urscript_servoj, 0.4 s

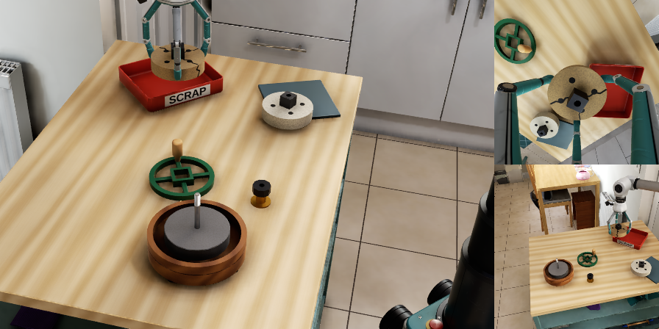R joints 69 80 -72 74 -94 86 -68, 487 -600 145, 0 0 -100, -47 -88 0, 107, tips 0 -58 199, 51 31 200, -54 32 200. Torso joints 432. Base. Camera 1166 629 932, -46 -65 -60, -83 55 4
servoj([1.2044, 1.3892, -1.2501, 1.2847, -1.6326, 1.4964, -1.1889])
rq_move(98)
set_thumb([0.000, -0.058, 0.199])
set_index([0.051, 0.031, 0.200])
set_middle([-0.054, 0.032, 0.200])
set_torso([0.432])
set_base([0.000, 0.000, 0.0000])

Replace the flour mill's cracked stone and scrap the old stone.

servoj([1.0517, 1.4473, -1.2793, 1.0528, -1.5245, 1.3254, -1.4515])
rq_move(120)
set_thumb([0.000, -0.018, 0.193])
set_index([0.002, 0.001, 0.189])
set_middle([-0.002, -0.004, 0.188])
set_base([0.000, 0.000, -0.0001])
